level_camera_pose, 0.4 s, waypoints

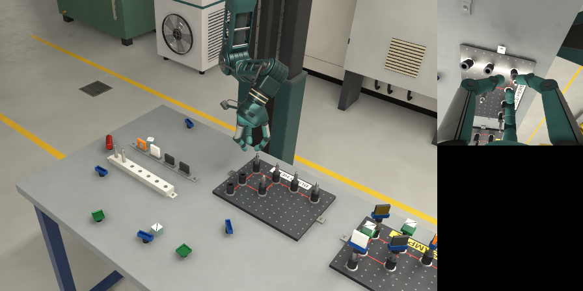R 115 799 1108, 1 100 1, 82 -1 57, 25, tips 0 -21 152, 18 10 152, -18 11 152. Base. Camera 1768, 1 59 81, 100 -2 0
R529700527501600501582499557025t500500500i500500500m500500500 B500500500

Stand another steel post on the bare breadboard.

R492700525500600501591499541026i501501500
